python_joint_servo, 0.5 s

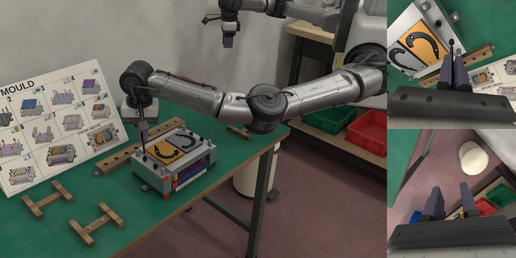R joints 86 44 -75 103 90 -102 43, 522 -217 187, 0 0 -100, 27 -96 0, 31. L joints 84 44 -63 47 72 -103 104, 648 504 176, 0 -2 -100, 97 25 0, 6. Torso joints 266. Base. Camera 321 1276 754, 19 -81 -56, -97 -23 1
right.servo_j([1.495, 0.768, -1.306, 1.802, 1.567, -1.789, 0.758])
right.gripper.move(0.031)
left.servo_j([1.459, 0.771, -1.099, 0.822, 1.255, -1.796, 1.819])
left.gripper.move(0.006)
torso.move(0.266)
base.move(0.000, 0.000, 0.000)

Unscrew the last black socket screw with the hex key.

right.servo_j([1.492, 0.769, -1.307, 1.803, 1.565, -1.786, 0.757])
left.servo_j([1.449, 0.821, -1.142, 0.981, 1.318, -1.813, 0.848])
left.gripper.move(0.000)
torso.move(0.267)
